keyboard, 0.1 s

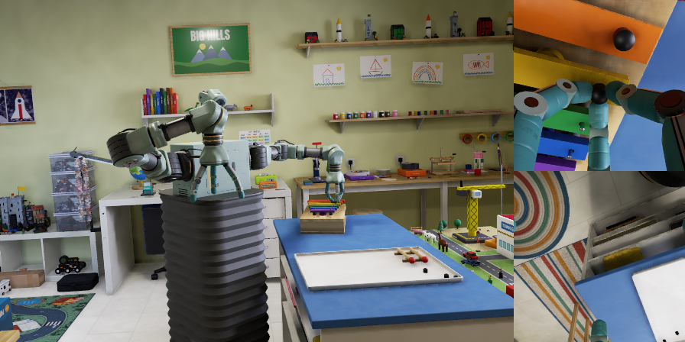R -134 226 1444, 0 100 0, 77 0 64, 142, tips 0 -82 147, 71 41 147, -71 41 147. L 379 435 2396, -1 100 1, 83 0 55, 10, tips 0 14 146, 12 -8 146, -9 -6 146. Base. Camera 557, -1 11 99, 100 5 0

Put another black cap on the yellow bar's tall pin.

L> x10
